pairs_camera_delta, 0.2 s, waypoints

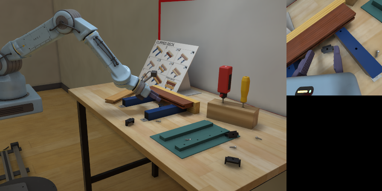R 66 15 1162, 83 50 24, 9 30 -95, 56. Base. Camera 431, 0 -95 -31

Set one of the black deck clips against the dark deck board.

position x=+0 y=+10 z=-1 rotation rx=+0.0 ry=-5.7 rz=-1.8
